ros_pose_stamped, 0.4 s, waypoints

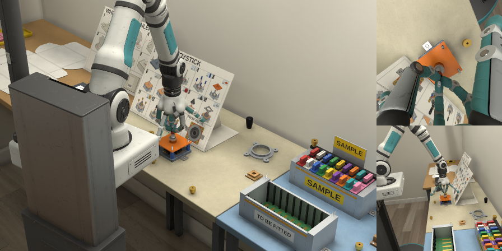R 482 91 893, -1 0 -100, 17 99 0, 2, tips 0 -10 134, 111 -36 131, 6 7 134, -6 7 135, -113 -36 129. Base. Camera -980 -1042 2034, 69 50 -52, 59 -81 0
pose: {position: {x: 0.4816, y: 0.0906, z: 0.8926}, orientation: {x: -0.085, y: -0.996, z: 0.000, w: 0.005}}
gripper: {position: 0.0023}
thumb: {thumb_x: 0.0000, thumb_y: -0.0097, thumb_z: 0.1338}
index: {index_x: 0.1113, index_y: -0.0363, index_z: 0.1306}
middle: {middle_x: 0.0058, middle_y: 0.0067, middle_z: 0.1341}
ring: {ring_x: -0.0055, ring_y: 0.0070, ring_z: 0.1347}
little: {little_x: -0.1125, little_y: -0.0364, little_z: 0.1292}
base: {forward: 0.0000, left: 0.0000, turn_left: 0.000}

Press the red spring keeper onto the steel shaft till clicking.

pose: {position: {x: 0.4815, y: 0.0905, z: 0.8900}, orientation: {x: -0.085, y: -0.996, z: 0.000, w: 0.006}}
gripper: {position: 0.0000}
thumb: {thumb_x: 0.0000, thumb_y: -0.0035, thumb_z: 0.1278}
index: {index_x: 0.1026, index_y: -0.0333, index_z: 0.1381}
middle: {middle_x: 0.0022, middle_y: 0.0027, middle_z: 0.1281}
ring: {ring_x: -0.0024, ring_y: 0.0027, ring_z: 0.1283}
little: {little_x: -0.1031, little_y: -0.0333, little_z: 0.1373}
